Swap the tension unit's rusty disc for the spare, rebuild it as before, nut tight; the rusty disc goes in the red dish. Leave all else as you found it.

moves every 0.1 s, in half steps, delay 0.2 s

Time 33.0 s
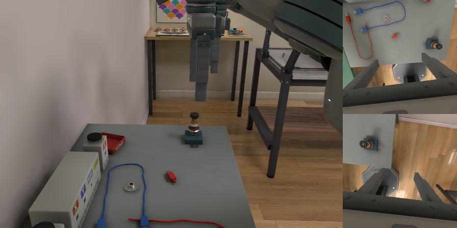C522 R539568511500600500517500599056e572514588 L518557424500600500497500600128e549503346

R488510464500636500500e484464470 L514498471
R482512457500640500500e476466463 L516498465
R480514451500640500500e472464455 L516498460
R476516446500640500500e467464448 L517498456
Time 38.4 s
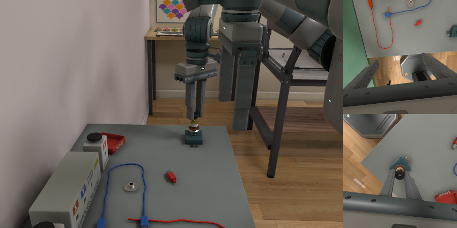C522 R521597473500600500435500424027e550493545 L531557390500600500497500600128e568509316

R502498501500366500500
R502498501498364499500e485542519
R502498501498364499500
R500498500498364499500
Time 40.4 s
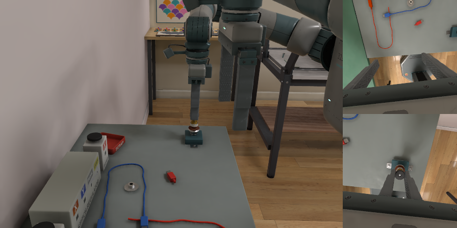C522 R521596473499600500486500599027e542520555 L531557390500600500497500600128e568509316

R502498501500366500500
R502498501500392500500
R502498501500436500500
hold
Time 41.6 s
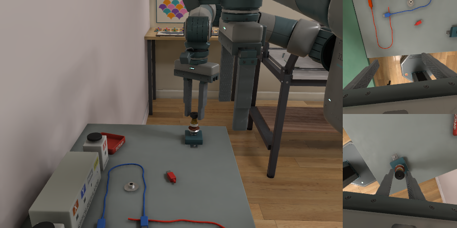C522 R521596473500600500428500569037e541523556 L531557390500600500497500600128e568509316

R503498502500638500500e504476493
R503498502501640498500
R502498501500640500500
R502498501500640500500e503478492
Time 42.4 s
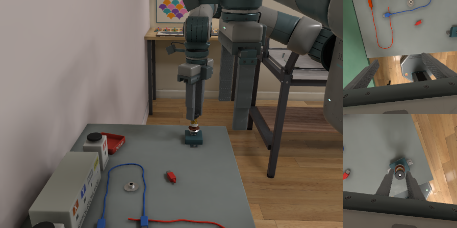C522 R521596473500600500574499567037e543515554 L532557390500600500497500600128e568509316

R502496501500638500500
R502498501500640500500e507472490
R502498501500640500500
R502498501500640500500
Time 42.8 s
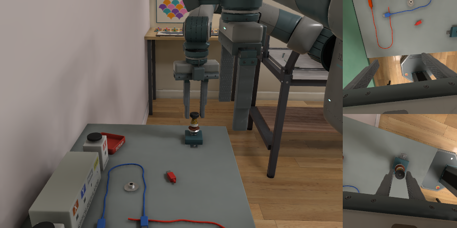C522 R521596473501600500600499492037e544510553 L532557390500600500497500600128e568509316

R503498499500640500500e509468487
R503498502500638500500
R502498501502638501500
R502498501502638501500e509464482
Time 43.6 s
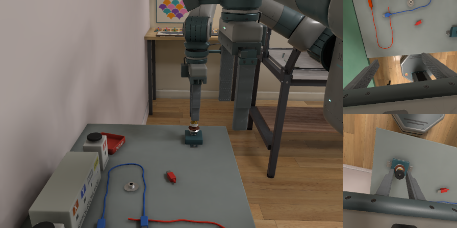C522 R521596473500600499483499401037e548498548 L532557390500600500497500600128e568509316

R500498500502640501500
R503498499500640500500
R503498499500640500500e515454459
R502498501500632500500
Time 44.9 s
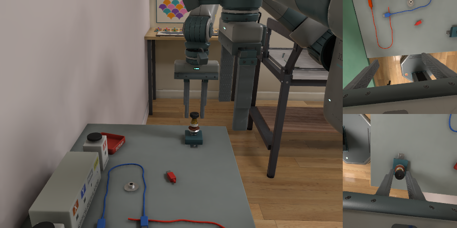C522 R521596473500600500400500502027e553484539 L532557390500600500497500600128e568509316

R502500501500364500500
R502500501499360502500e481548528
R502500501499360502500
R502500501499360502500
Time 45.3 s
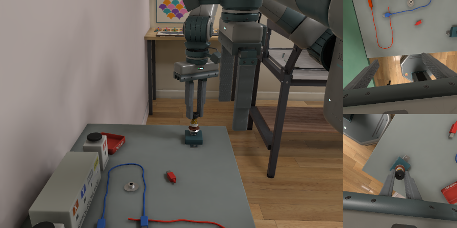C522 R521596473500600500422500437027e550492545 L532557390500600500497500600128e568509316

R500500500499362502500
R500500500499362502500e484544521
R500500500499362502500
R500500500499360502500
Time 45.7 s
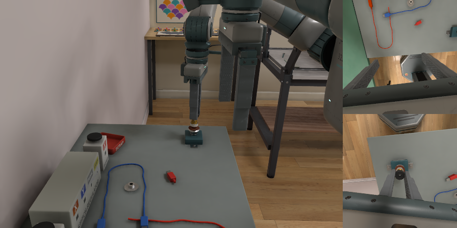C522 R522596473500600500493500400027e548499549 L532557390500600500497500600128e568509316

R500500500499360502500e487542516
R500500500499360502500
R501500498497360501500e491536511
R501500498498360499500
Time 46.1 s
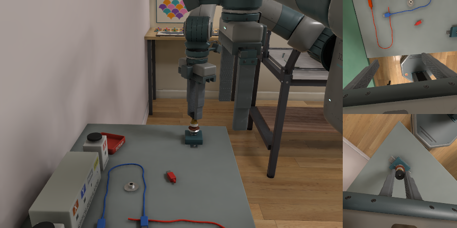C522 R521596473500600500569500427027e546506552 L532557390500600500497500600128e568509316

R501500498498360499500
R501500498498360499500e490532508
R501500498498360499500
R503500499498362499500
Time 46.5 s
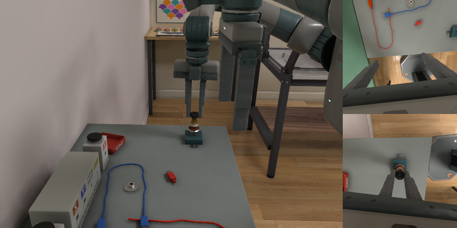C522 R521596474500600500600500501027e544511553 L532557390500600500497500600128e568509316

R503500499498362499500
R503500499500360500500e492528505
R503500499500360500500
R503500499500360500500
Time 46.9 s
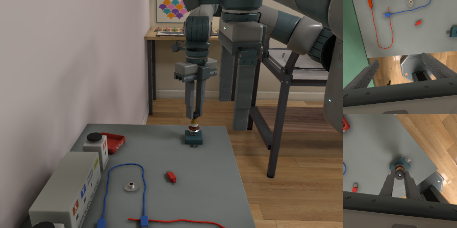C522 R521596473500600500567500574027e543516555 L531557390500600500497500600128e568509316

R503500499500360500500e492528502
R503500499500360500500
R504500501500360500500
R504500501500362500500e494526501
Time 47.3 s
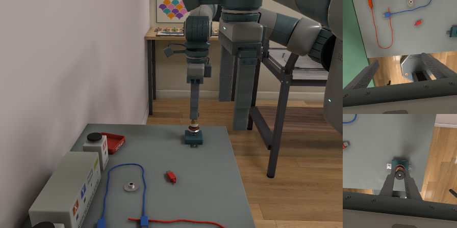C522 R521596473500600500490500600027e542520555 L531557390500600500497500600128e568509316

R504502501500368500500
R503502502500406500500
R503502502500450500500
hold
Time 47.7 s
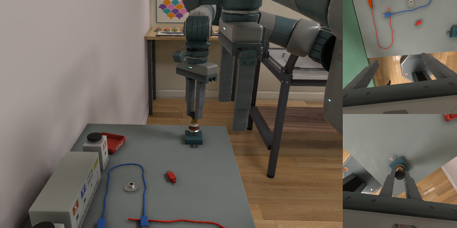C522 R521596473500600500422500563027e541524556 L531557390500600500497500600128e568509316

hold
hold
R503502502500546500510e501490498
R503502502500592500500
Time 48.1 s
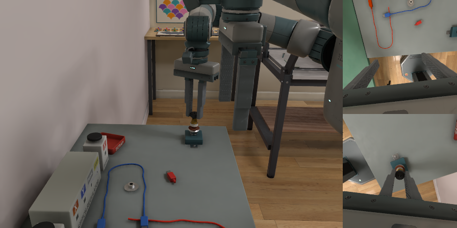C522 R521596473500600500414500552027e541524556 L532557390500600500497500600128e568509316

R502500501500630500500
R503498499500638500500e502482494
R501496498500640500500
R502498501500640500500e504474493
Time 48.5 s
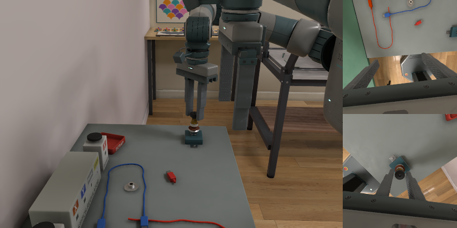C522 R521596473500600500451500587037e542522555 L532557390500600500497500600128e568509316

R502498501500640500500
R502498501500640500500
R502498501498640499500e505480496
R502498501500640500500
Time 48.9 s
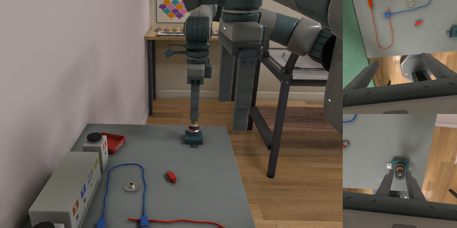C522 R521596473500600500531500595037e543517555 L532557390500600500497500600128e568509316

R502498501500638500500e505472492
R503498499500638500500
R502498501499638502500
R503498499500640500500e507472493
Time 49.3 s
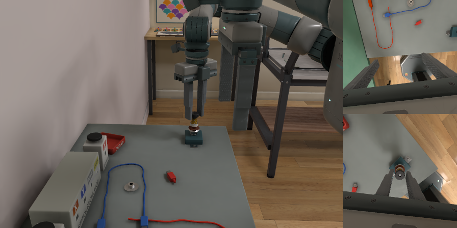C522 R521596473500600500591500542037e544512553 L532557390500600500497500600128e568509316

R502498501500640500500
R503498499500640500500
R502498501500640500500e508470488
R502498501500640500500
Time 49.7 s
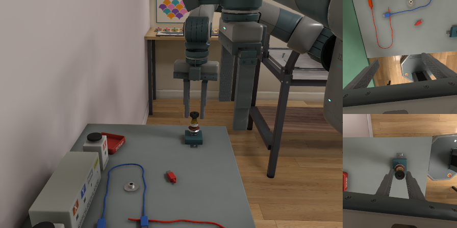C522 R521596473500600500592500461037e545508552 L532557390500600500497500600128e568509316

R502498501500638500500e511462483
R502498501500638500500
R502498501500638500500
R502498501500640500500
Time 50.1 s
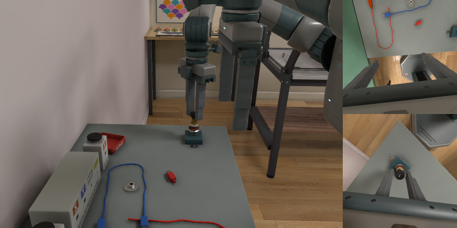C522 R521596473500600500534500406037e547501550 L532557390500600500497500600128e568509316

R502498501500640500500e511460476
R502498501500640500500
R502498501500640500500
R502498501500640500500
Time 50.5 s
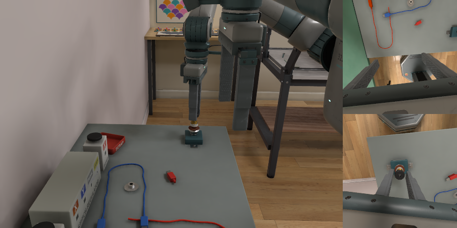C522 R521596473500600499454499411037e549494546 L531557390500600500497500600128e568509316

R502498501500638500500e515454462
R502498501500632500500
R502498501500594500500
hold
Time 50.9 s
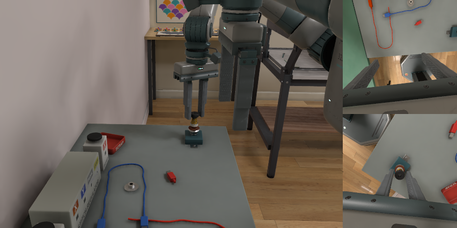C522 R521596473500600499404500474037e552486541 L531557390500600500497500600128e568509316

hold
hold
hold
R503498502500454500480
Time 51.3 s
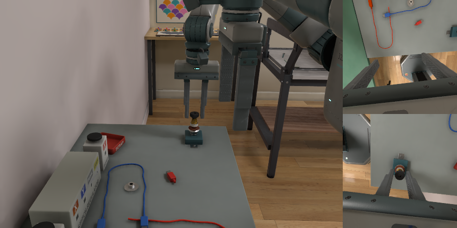C522 R521596473499600500400500505037e553484539 L532557390500600500497500600128e568509316

R503498502502408501500
R502498501502372501500
R502498501502362501500
R502498501502360501500
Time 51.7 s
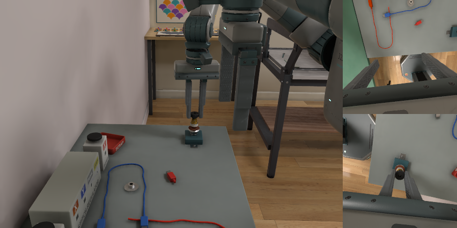C522 R521596473500600500403500474026e551489542 L532557389500600500497500600128e568509316

R502498501501360503500e484546525
R502498501501362503500
R500498500499362502500
R500500500499360502500e486540517
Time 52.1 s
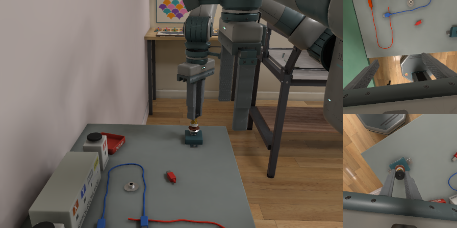C522 R521596473500600500454500411026e549497547 L531557390500600500497500600128e568509316

R500500500499360502500
R500500500499360502500
R500500500499362502500
R500500500499360502500e490536515
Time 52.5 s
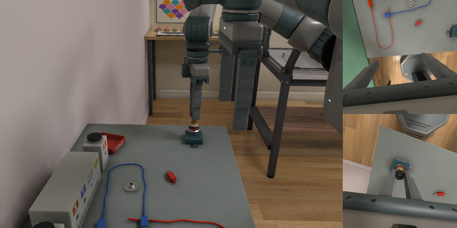C522 R521596473500600500534500406026e547503550 L532557390500600500497500600128e568509316

R501500498499360502500
R501500498499360502500
R501500498497362501500e491534511
R501500498497362501500
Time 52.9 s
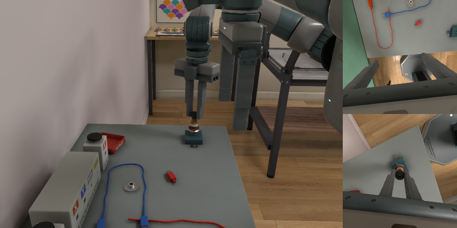C522 R521596473500600500592501461026e545509553 L532557390500600500497500600128e568509316

R501500498500360500500
R501500498500360500500e491532506
R503500499500360500500
R503500499500360500500
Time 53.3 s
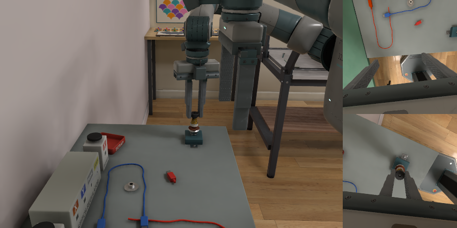C522 R521596473500600500591500541026e544514554 L532557390500600500497500600128e568509316

R503500499500360500500e492528505
R503500499500360500500
R503500499500360500500
R503500499500360500500e493526500
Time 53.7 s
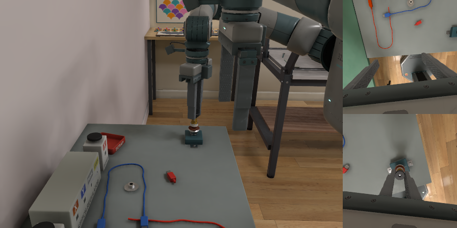C522 R521596473500600500531500595026e543518555 L531557390500600500497500600128e568509316

R503500499500362500500
R503500499500362500500e494522501
R503500499500368500500
R502500501500406500500
